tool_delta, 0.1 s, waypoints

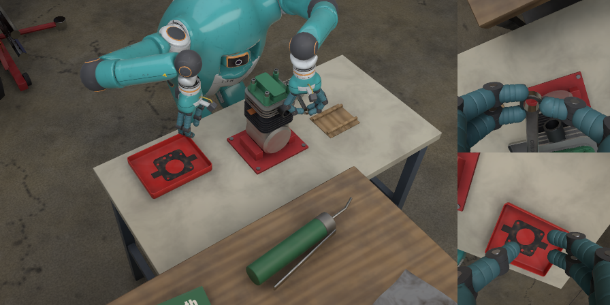R -113 1100 1072, -1 100 0, -46 -1 -89, 28, tips 0 -23 145, 12 22 147, -12 22 147. L 218 1069 1097, 12 99 -3, -98 12 -16, 10, tips 0 14 129, 12 -13 131, -12 -14 131. Base. Camera 1374, 0 75 66, 100 1 0

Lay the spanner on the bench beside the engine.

R498500500500500500499t500500500i500500500m500500500 L495495500500498491490t500491494i500510494m500514491 B500500500
